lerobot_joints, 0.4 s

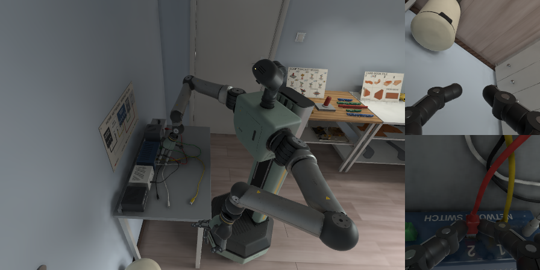R joints 91 65 -114 121 -57 -37 65, 517 -330 51, 46 -10 -88, 27 96 3, 8, tips 0 -14 145, 23 88 141, 0 12 146, -23 77 145. L joints 109 71 -115 133 -73 -26 74, 474 343 139, 42 11 -90, -26 97 -1, 22, tips 0 20 145, 23 -102 129, 0 -19 146, -23 -102 129. Torso joints 676. Base. Camera 684 653 1016, -33 -71 -63, -92 38 5
{"right_j1.pos": 91.0, "right_j2.pos": 64.6, "right_j3.pos": -113.7, "right_j4.pos": 121.4, "right_j5.pos": -56.6, "right_j6.pos": -37.2, "right_j7.pos": 65.5, "right_grip.pos": 7, "right_thumb_x.pos": 0.0, "right_thumb_y.pos": -13.7, "right_thumb_z.pos": 144.6, "right_index_x.pos": 23.0, "right_index_y.pos": 88.2, "right_index_z.pos": 140.6, "right_middle_x.pos": 0.0, "right_middle_y.pos": 12.4, "right_middle_z.pos": 146.4, "right_ring_x.pos": -23.0, "right_ring_y.pos": 76.8, "right_ring_z.pos": 145.2, "left_j1.pos": 108.6, "left_j2.pos": 70.7, "left_j3.pos": -115.0, "left_j4.pos": 133.2, "left_j5.pos": -73.4, "left_j6.pos": -25.6, "left_j7.pos": 74.5, "left_grip.pos": 17, "left_thumb_x.pos": 0.0, "left_thumb_y.pos": 20.4, "left_thumb_z.pos": 144.7, "left_index_x.pos": 23.0, "left_index_y.pos": -102.4, "left_index_z.pos": 129.2, "left_middle_x.pos": 0.0, "left_middle_y.pos": -18.9, "left_middle_z.pos": 146.1, "left_ring_x.pos": -23.0, "left_ring_y.pos": -102.2, "left_ring_z.pos": 129.2, "t1.pos": 676.0, "forward.pos": 0.0, "left.pos": 0.0, "turn_left.pos": 0.0}

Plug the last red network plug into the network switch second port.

{"right_j1.pos": 90.9, "right_j2.pos": 64.7, "right_j3.pos": -113.6, "right_j4.pos": 120.7, "right_j5.pos": -56.0, "right_j6.pos": -36.9, "right_j7.pos": 64.5, "right_grip.pos": 0, "right_thumb_x.pos": 0.0, "right_thumb_y.pos": 8.3, "right_thumb_z.pos": 133.6, "right_index_x.pos": 23.0, "right_index_y.pos": 87.8, "right_index_z.pos": 140.4, "right_middle_x.pos": 0.0, "right_middle_y.pos": -20.6, "right_middle_z.pos": 127.4, "right_ring_x.pos": -23.0, "right_ring_y.pos": 77.8, "right_ring_z.pos": 145.2, "left_j1.pos": 108.6, "left_j2.pos": 70.6, "left_j3.pos": -115.0, "left_j4.pos": 133.2, "left_j5.pos": -73.4, "left_j6.pos": -25.6, "left_j7.pos": 74.5, "left_grip.pos": 17, "left_thumb_x.pos": 0.0, "left_thumb_y.pos": 20.2, "left_thumb_z.pos": 144.7, "left_index_x.pos": 23.0, "left_index_y.pos": -102.2, "left_index_z.pos": 129.4, "left_middle_x.pos": 0.0, "left_middle_y.pos": -18.3, "left_middle_z.pos": 146.1, "left_ring_x.pos": -23.0, "left_ring_y.pos": -101.9, "left_ring_z.pos": 129.7, "t1.pos": 676.0, "forward.pos": 0.2, "left.pos": -0.1, "turn_left.pos": 0.0}
